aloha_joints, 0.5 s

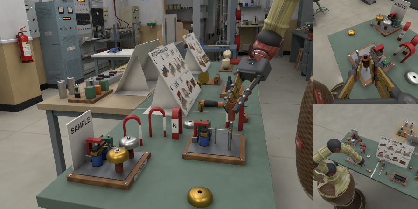R joints 41 -23 84 98 69 55 25, 389 -30 129, 44 63 -64, 82 -58 -1, 19. Torso joints 322. Base. Camera 444 798 400, 21 -93 -31, -98 -20 -5
[0.715, -0.408, 1.474, 1.716, 1.196, 0.963, 0.445, 0.15, 0.322, 0.000, 0.000, 0.000]

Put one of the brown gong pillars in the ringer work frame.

[0.715, -0.399, 1.503, 1.700, 1.225, 0.948, 0.408, 0.00, 0.322, 0.000, 0.000, 0.000]
